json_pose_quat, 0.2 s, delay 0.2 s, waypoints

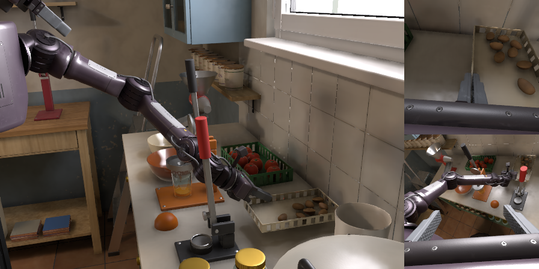R 372 46 600, 0 76 -65, 92 -26 -30, 110. L 681 466 74, 58 60 -55, 71 -70 -1, 2. Camera 1068 -497 628, -50 80 -33, 85 52 -3
{"right": {"position": [0.372, 0.046, 0.600], "rotation": [0.347, -0.760, -0.500, -0.229], "gripper": 0.110}, "left": {"position": [0.681, 0.466, 0.074], "rotation": [0.187, -0.812, -0.338, -0.438], "gripper": 0.002}}

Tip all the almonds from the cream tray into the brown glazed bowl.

{"right": {"position": [0.371, 0.046, 0.600], "rotation": [0.347, -0.759, -0.500, -0.229]}, "left": {"position": [0.677, 0.455, 0.127], "rotation": [0.187, -0.811, -0.338, -0.439], "gripper": 0.000}}
